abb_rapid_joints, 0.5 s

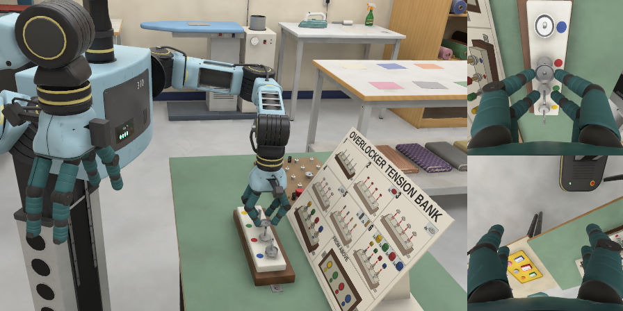R joints 47 128 -19 123 -49 102 106, 260 -398 348, 0 0 -100, 0 100 0, 112, tips 19 -66 131, 19 66 131, -19 66 131, -19 -66 131. L joints 84 23 -90 98 -96 88 -78, 437 27 97, 0 0 -100, -89 -45 0, 24, tips 18 20 131, 19 -21 131, -19 -15 130, -19 16 130. Torso joints 730. Base. Camera 578 -807 660, -23 87 -44, 96 28 5
T_ROB_R: MoveAbsJ [47.1,128.3,-18.5,123.5,-49.0,101.8,105.9], vmax, fine, tool0;
T_ROB_R: g_MoveTo 111.7;
T_ROB_R: Set_thumb [18.6,-65.8,131.2];
T_ROB_R: Set_index [18.6,65.7,131.2];
T_ROB_R: Set_middle [-18.6,65.7,131.2];
T_ROB_R: Set_ring [-18.6,-65.7,131.2];
T_ROB_L: MoveAbsJ [83.9,22.8,-90.1,98.1,-96.0,88.2,-77.7], vmax, fine, tool0;
T_ROB_L: g_MoveTo 24.4;
T_ROB_L: Set_thumb [18.4,19.5,130.8];
T_ROB_L: Set_index [18.6,-21.1,131.1];
T_ROB_L: Set_middle [-18.6,-15.1,130.4];
T_ROB_L: Set_ring [-18.6,16.5,130.1];
Set_torso [730.3];
Set_base [0.0,0.0,0.0];

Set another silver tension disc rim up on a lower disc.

T_ROB_L: MoveAbsJ [81.6,22.6,-92.0,97.3,-98.4,85.7,-78.0], vmax, fine, tool0;
T_ROB_L: g_MoveTo 9.8;
T_ROB_L: Set_thumb [18.4,17.1,130.2];
T_ROB_L: Set_index [18.6,-17.7,130.2];
T_ROB_L: Set_middle [-18.6,-15.5,130.4];
T_ROB_L: Set_ring [-18.6,16.2,130.0];
Set_base [-0.1,0.0,0.0];
